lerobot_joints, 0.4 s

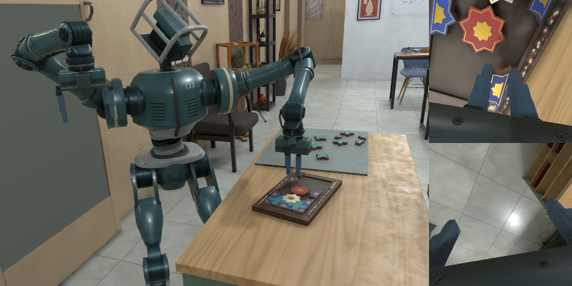R joints -25 135 46 93 -49 98 -147, 412 -290 1153, 0 0 -100, 0 100 0, 110. L joints -46 122 30 113 -78 64 -5, 406 331 873, 0 1 -100, -71 -70 -1, 22. Torso joints 328. Base. Camera 1427 -256 1384, -90 28 -32, 31 95 -5
{"right_j1.pos": -24.7, "right_j2.pos": 134.5, "right_j3.pos": 46.4, "right_j4.pos": 93.0, "right_j5.pos": -49.3, "right_j6.pos": 98.5, "right_j7.pos": -146.6, "right_grip.pos": 100, "left_j1.pos": -45.8, "left_j2.pos": 121.7, "left_j3.pos": 30.0, "left_j4.pos": 113.3, "left_j5.pos": -77.5, "left_j6.pos": 64.0, "left_j7.pos": -4.8, "left_grip.pos": 20, "t1.pos": 328.1, "forward.pos": 0.0, "left.pos": 0.0, "turn_left.pos": 0.0}

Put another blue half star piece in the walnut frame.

{"right_j1.pos": -24.7, "right_j2.pos": 134.5, "right_j3.pos": 46.4, "right_j4.pos": 93.0, "right_j5.pos": -49.3, "right_j6.pos": 98.5, "right_j7.pos": -146.6, "right_grip.pos": 100, "left_j1.pos": -53.1, "left_j2.pos": 131.2, "left_j3.pos": 34.5, "left_j4.pos": 111.4, "left_j5.pos": -75.6, "left_j6.pos": 58.5, "left_j7.pos": -5.9, "left_grip.pos": 0, "t1.pos": 328.2, "forward.pos": 0.2, "left.pos": -0.1, "turn_left.pos": 0.0}
